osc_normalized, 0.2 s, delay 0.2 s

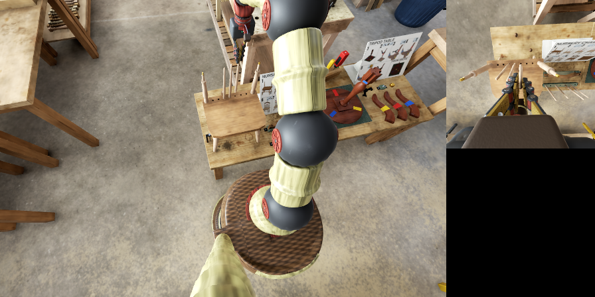R 724 -60 544, 0 1 -100, 0 -100 -1, 7. Base. Camera 34 178 1236, 35 -8 -93, -23 -97 0

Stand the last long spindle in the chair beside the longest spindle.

[0.002, -0.001, -0.093, 0.000, 0.000, 0.000, 0.93, 0.000, 0.000, 0.000]
